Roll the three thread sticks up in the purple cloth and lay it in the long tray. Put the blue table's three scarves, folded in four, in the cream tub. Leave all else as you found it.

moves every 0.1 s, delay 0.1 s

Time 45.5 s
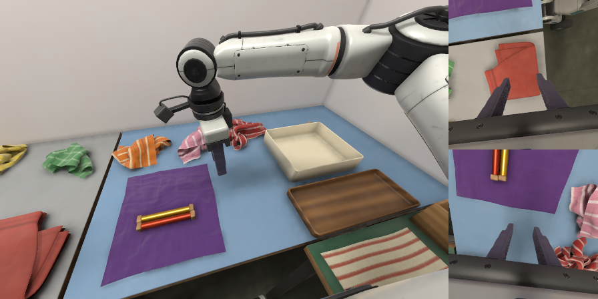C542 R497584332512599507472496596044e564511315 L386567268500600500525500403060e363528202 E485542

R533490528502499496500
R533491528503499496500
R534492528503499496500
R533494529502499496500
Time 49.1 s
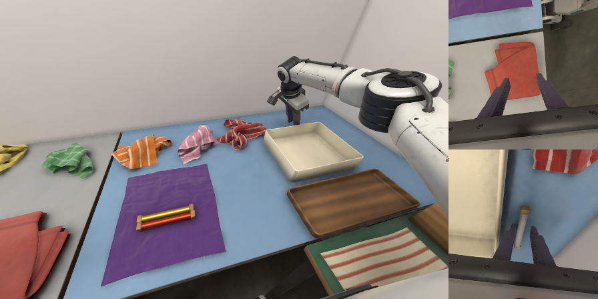C542 R573601405537590524465490593031e570532318 L386567268500600500525500403060e363528202 E485542

R501510500
R500507500
hold
hold
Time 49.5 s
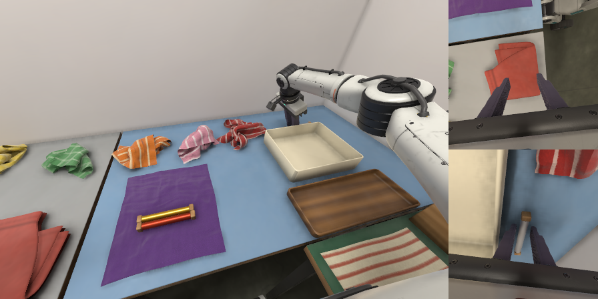C542 R574604405538590524465490593031e570534318 L386567268500600500525500403060e363528202 E485542

hold
R500503500500500501494
hold
hold
R499502501500500500494
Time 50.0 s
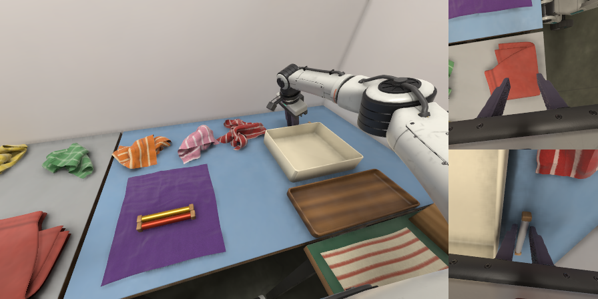C542 R574604405537590524465490593026e571534318 L386567268500600500525500403060e363528202 E485542

hold
R499502501501500500494
hold
R500502501500500500494
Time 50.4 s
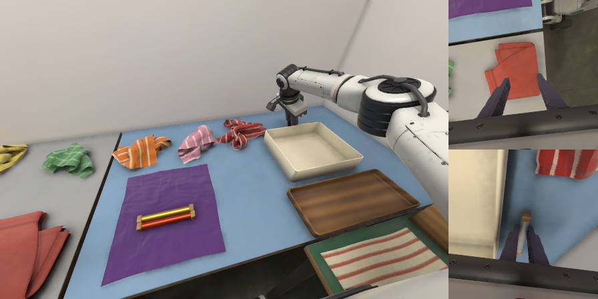C542 R573604405538589524465490593018e571534318 L386567268500600500525500403060e363528202 E485542

hold
R500502501500500501494
hold
hold
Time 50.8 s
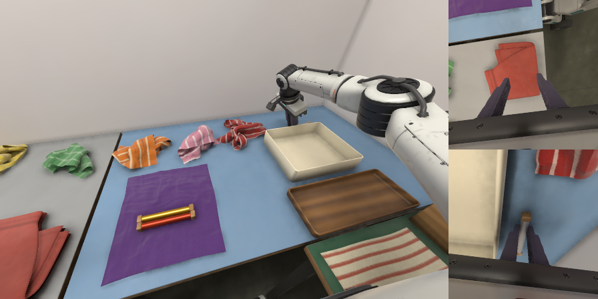C542 R573604405537590524465490593017e570534318 L386567268500600500525500403060e363528202 E485542

R500495501
R499488501e500491499
R499477501e498486499
R498469500
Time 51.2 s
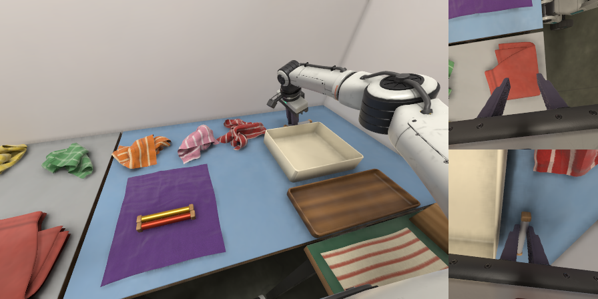C542 R573599406537590524465490593017e570531318 L386567268500600500525500403060e363528202 E485542

R497466498
R493466494
R486475485
R479486476
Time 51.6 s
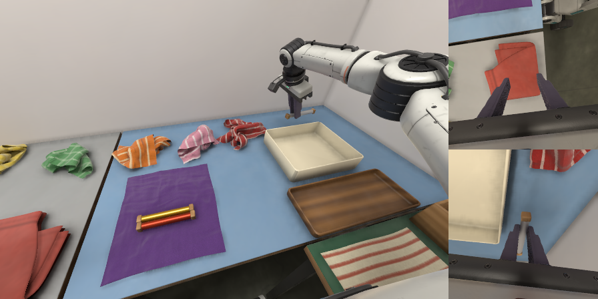C542 R569585402537590524465489593017e573523316 L386566268500600500525500403060e363528202 E485542

R475493471e516484492
R473496468
R472497467499500500500
R471497467
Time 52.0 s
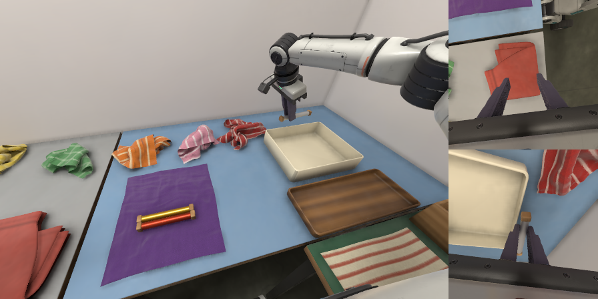C542 R559583390537590525465489593017e578518314 L386566268500600500525500403060e363528202 E485542

R472497468
R472497468
R471497468e497491498
R471497467e494490499
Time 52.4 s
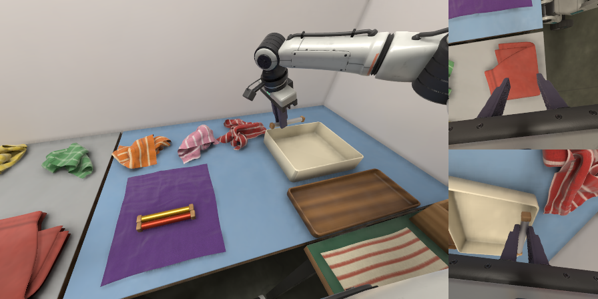C542 R545581374537590525465489593017e580514312 L386566268500600500525500403060e363528202 E485542

R471497467e492492500
R472497468499501500500
R472499468499503500500
R472502467499504500500
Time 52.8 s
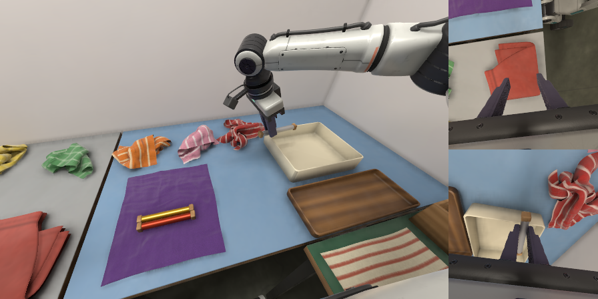C542 R534580361538590524466489593017e577512312 L386567268500600500525500403060e363528202 E485542

R471503468500505500500
R471503468500505500500e478496503
R472503467499506500500e477495502
R472503467499506500500e476497502
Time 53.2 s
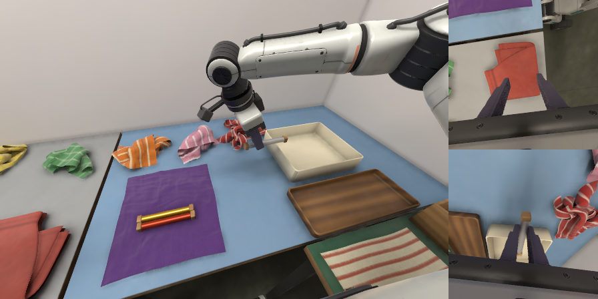C542 R521581346539589521473489596017e568510314 L386567268500600500525500403060e363528202 E485542

R472504468500505500500e475500502
R472504468500505500500e473493498
R474503471499505501500e473487495
R478502476499505501500e477492496
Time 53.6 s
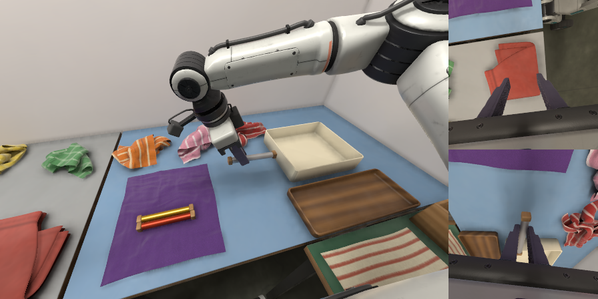C542 R508583331541590517482489598017e553507313 L386567268500600500525500403060e363528202 E485542

R484502482500504500500e483498498
R489502487500502500500e489500499
R494500493
hold
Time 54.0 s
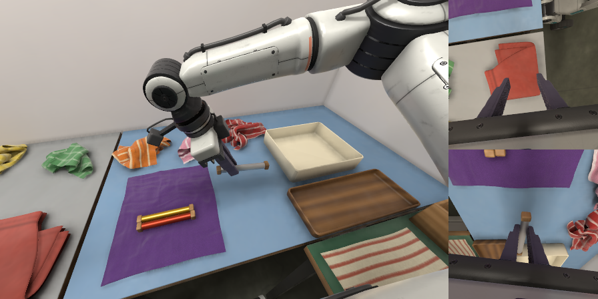C542 R503583324541590516486489598017e548506312 L386567268500600500525500403060e363528202 E485542

hold
hold
B500500505
B500500519
B500500537
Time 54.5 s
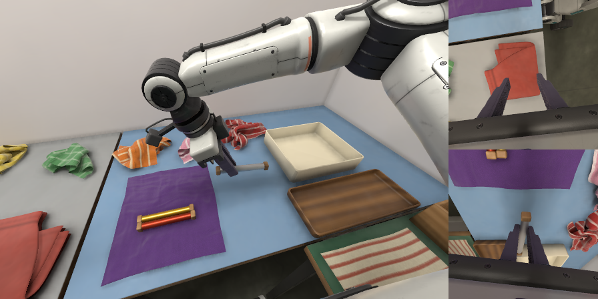C542 R502583324541590515486490598017e547506313 L386567268500600500525500403060e363528200 E485542

R499500500 L499500499 B500500549
B500500552
L500500499 B500500545
R500500500 B500500529
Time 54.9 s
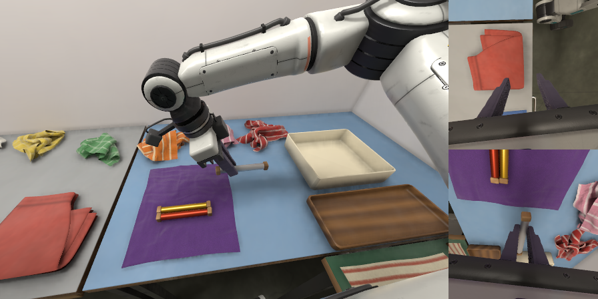C542 R502583325541590515486490598017e546506313 L386567267500600500525500403060e364529199 E485542

hold
R501500500 L501500502
hold
hold
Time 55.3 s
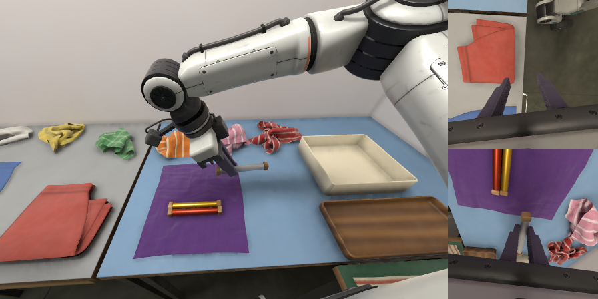C542 R502583324541590516486490598017e548506312 L386567268500600500525500403060e363528202 E485542

R500500500
hold
hold
R495501497
R488502493500501500500
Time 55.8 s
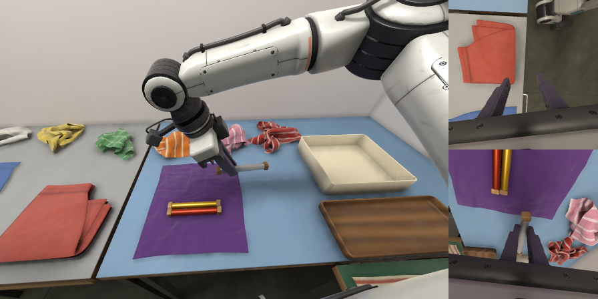C542 R502584324541590515486490598017e547506312 L386567268500600500525500403060e363528202 E485542

R480504489
R475506486500502500500
R470507483500502500500
R466508480500502500500e465506492
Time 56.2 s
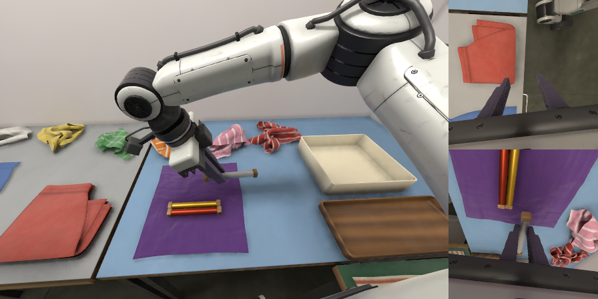C542 R491586318542590514488490599017e536509311 L386567268500600500525500403060e363528202 E485542

R464510480500502500500e464508490
R465511481500502501500e466509489
R469513484
R475513488
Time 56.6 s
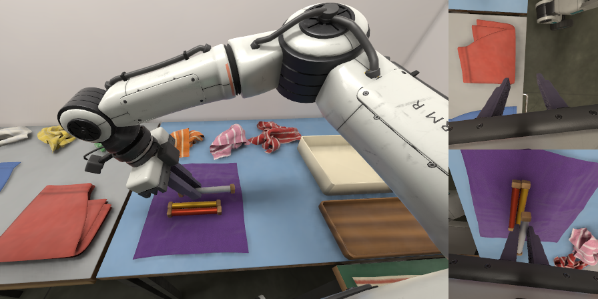C542 R477590310542590513491490599017e523512307 L386567268500600500525500403060e363528202 E485542

R481511491
R487508494
R494505497
hold
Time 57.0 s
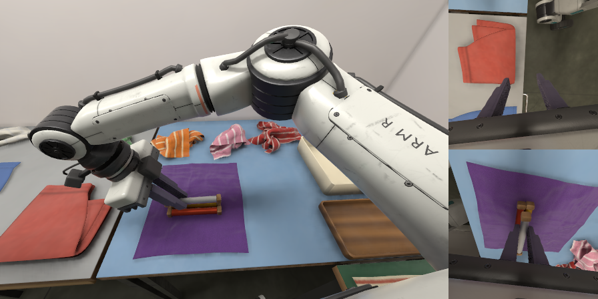C542 R470595307542590513491490599017e514517304 L386567268500600500525500403060e363528202 E485542

hold
R500499500
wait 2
R500501500500501499500
R500503501
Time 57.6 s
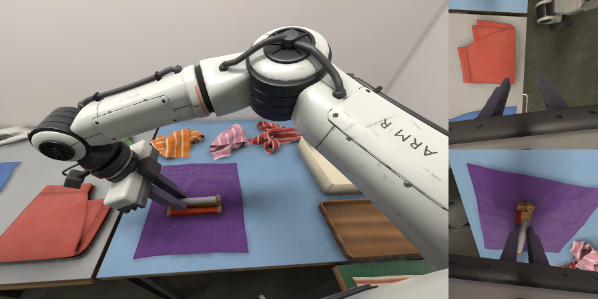C542 R470595307542590513491490599017e514517304 L386567268500600500525500403060e363528202 E485542

R500505501500502500500
R501505501
R501506501500502500500
R500506501500502500500
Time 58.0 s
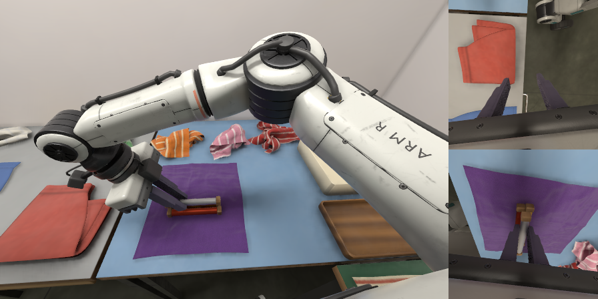C542 R470597307543590512494490599017e514518304 L386567268500600500525500403060e363528202 E485542

R500505501
R500504500
hold
hold
